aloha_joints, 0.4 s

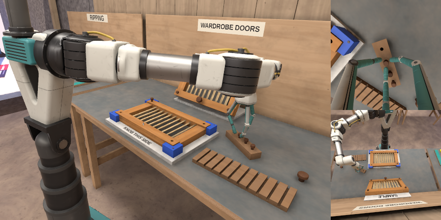R joints 87 73 -93 73 -90 80 -89, 532 -533 54, 0 0 -100, 0 -100 0, 28, tips 0 -21 199, 17 10 199, -18 10 199. Torso joints 319. Base. Camera -345 -696 549, 77 48 -42, 53 -85 0
[1.513, 1.276, -1.621, 1.280, -1.568, 1.404, -1.561, 0.16, 0.000, -0.021, 0.199, 0.017, 0.010, 0.199, -0.018, 0.010, 0.199, 0.319, 0.000, 0.000, 0.000]

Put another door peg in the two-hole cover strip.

[1.512, 1.277, -1.621, 1.281, -1.568, 1.402, -1.560, 0.10, 0.000, -0.016, 0.201, 0.012, 0.007, 0.200, -0.012, 0.007, 0.199, 0.319, 0.000, 0.000, 0.000]
